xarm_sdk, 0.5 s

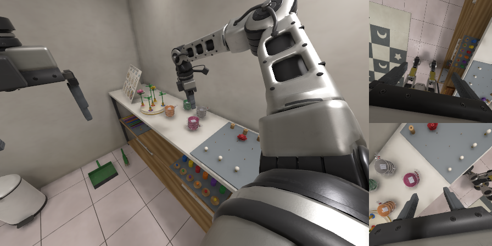R 462 -469 241, -11 -19 -98, -84 53 0, 63. L 403 -14 371, 0 0 -100, 0 -100 0, 110. Base. Head -45 35. Camera 102 -62 502, 58 -58 -57, -71 -71 0
right.set_servo_cartesian([462.4, -469.4, 241.5, -179.8, -12.7, -122.4])
right.set_gripper_position(489)
left.set_servo_cartesian([402.9, -13.9, 370.6, 180.0, 0.0, 0.1])
left.set_gripper_position(850)
base.move(0.0, 0.0, 0.0)
head.move(-45.0, 34.9)

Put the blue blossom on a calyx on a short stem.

right.set_servo_cartesian([463.0, -469.2, 241.1, -179.8, -12.8, -122.4])
left.set_servo_cartesian([403.5, -13.9, 370.4, 180.0, 0.0, 0.1])
base.move(-134.7, 0.0, 0.1)
